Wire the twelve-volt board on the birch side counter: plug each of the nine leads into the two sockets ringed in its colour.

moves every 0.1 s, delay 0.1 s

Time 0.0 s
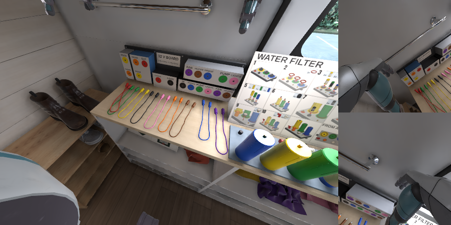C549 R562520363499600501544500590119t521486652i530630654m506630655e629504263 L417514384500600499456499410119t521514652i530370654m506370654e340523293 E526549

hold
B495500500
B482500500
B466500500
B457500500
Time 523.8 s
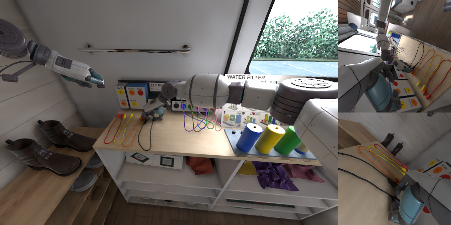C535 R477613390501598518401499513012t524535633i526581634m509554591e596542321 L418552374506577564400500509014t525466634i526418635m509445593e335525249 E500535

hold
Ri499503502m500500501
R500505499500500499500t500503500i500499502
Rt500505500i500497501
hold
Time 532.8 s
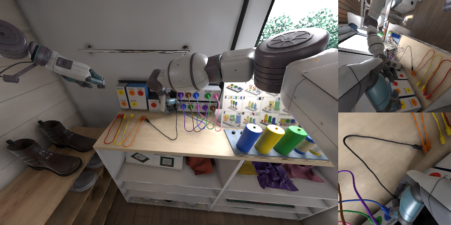C535 R514602405578551536442581509000t526544633i527572635m509556578e572517325 L418553374506577564400500509014t525466634i526418635m509445593e335525249 E500535

R500499505
hold
hold
hold
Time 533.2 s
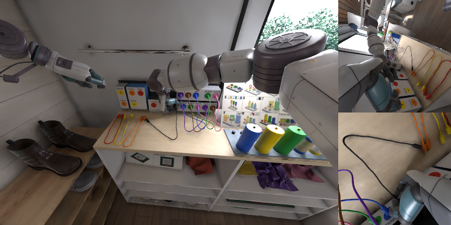C535 R514602405578551536442581508000t526544633i527572635m509556578e571517325 L418553374506577564400500509014t525466634i526418635m509445593e335526249 E500535

R501499505
R501499507
R501499508
R501498509
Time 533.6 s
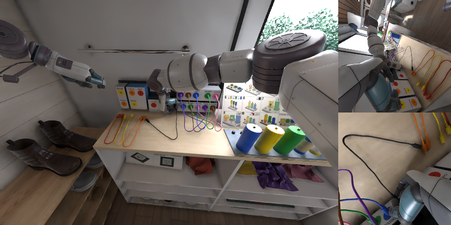C535 R514602406578551536442581508000t528545633i527573635m509556578e571517325 L418553374506577564400500509014t525466634i526418635m509445593e335526249 E500535

R501498508
R502498509t501527482i505474483
hold
hold
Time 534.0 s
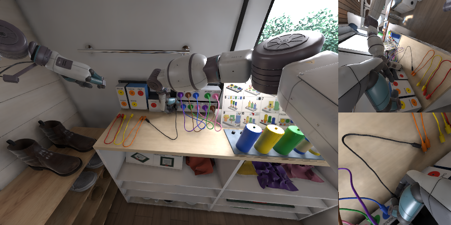C535 R514602407578551536442581508000t529545632i528573635m509556579e571518325 L418552374506577564400500509014t525466634i526418635m509445593e335526249 E500535

R501499506
R501499504
hold
hold
R501499504
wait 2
R501500502
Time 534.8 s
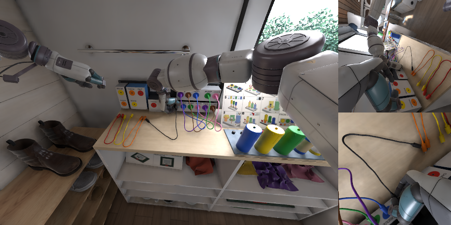C535 R514602406578551536442581508000t529546633i528573635m509556579e571517325 L418553374506577564400500509014t525466634i526418635m509445593e335526249 E500535

R501500501t500521488i504479488
Rt500507497i501492497
Rt501500500i501500500
Rt501499500i501500500
Ri500501500
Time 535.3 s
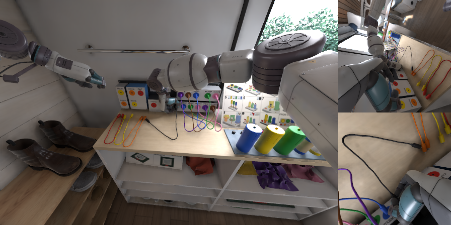C535 R514602406578551536442581508001t530544633i528574636m509556579e571517325 L418553374506577564400500509014t525466634i526418635m509445593e336526249 E500535

Rt500499499
Rt499498499i499502499
Rt499496499i500504499
Rt499496500
Rt500498500i500502500
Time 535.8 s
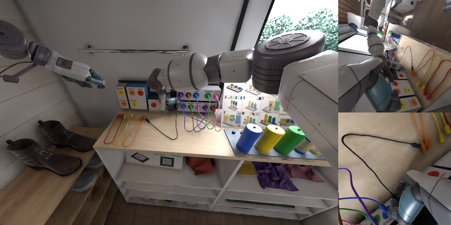C535 R514602406578551536442581508006t529541632i527577635m509556579e571517325 L418553374506577564400500509014t525466634i526418635m509445593e335525249 E500535

R501500500i500499500
R501500497t500501500i500499500
R501500493
R500500494
Rt498499501m500499506
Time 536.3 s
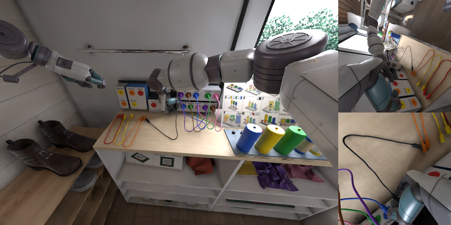C535 R514602404578551536442581509007t529540632i527578635m509556579e572517324 L418553374506577564400500509014t525466634i526418635m509445593e335525249 E500535

Rt497499501i499500501m500500507
Rt496502501i500498501m500499513
Rt497504500i500496500
Rt498505500i500495500
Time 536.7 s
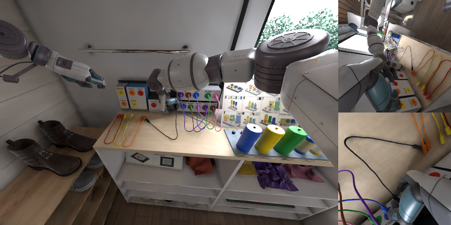C535 R514602404578551536442581509005t525540633i527577636m509554589e572517324 L418553374506577564400500509014t525466634i526418635m509445593e335525249 E500535

Rt499504500i499500500
Rt500499500i500499500
Rt501509495i502490494m500500498
Rt503519489i505479488m500499496
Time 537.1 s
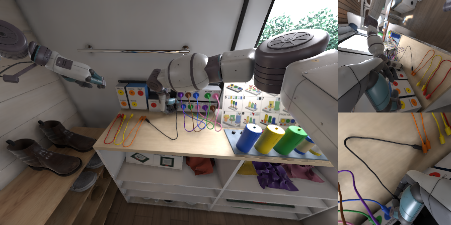C535 R514602404578551536442581509001t524543634i526576636m509554593e572517325 L418553374506577564400500509014t525466634i526418635m509445593e335525249 E500535

Rt504526484i506474483
Rm500500496
Rt504527484i506474484m500500496
Rm500500496
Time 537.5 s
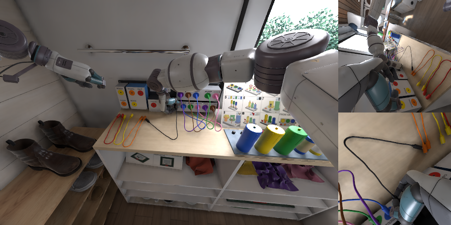C535 R514602404578551536442581509000t524544633i527573635m509554588e572517324 L418553374506577564400500509014t525466634i526418635m509445593e335525249 E500535

Ri506474483m500500496
Rt505527482m500500496
R500500501
R500500503m500500497
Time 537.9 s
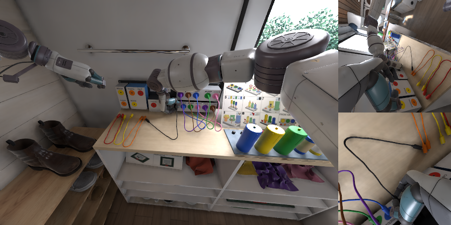C535 R514602404578551536442581509000t524544633i527572635m509554583e572517325 L418553374506577564400500509014t525466634i526418635m509445593e335525249 E500535

R500500505
R500500507t504527483m500501498
R500500508
R500499509m500502498
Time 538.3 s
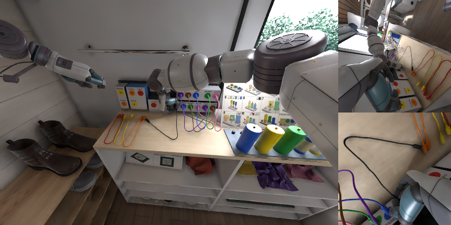C535 R514602405578551536442581508000t526544633i527572635m509554580e572518325 L418552374506577564400500509014t525466634i526418635m509445593e335526249 E500535

R501499509
R501499509
R501500505
R501500502
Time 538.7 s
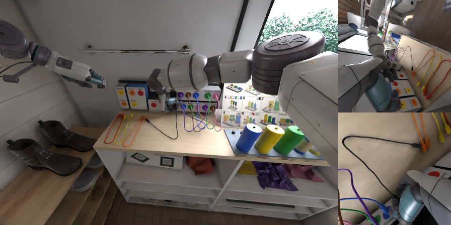C535 R514602406578551536442581508000t527544633i527572635m509556578e571518325 L418552374506577564400500509014t525466634i526418635m509445593e335526249 E500535

R500500501
R500500501
hold
hold
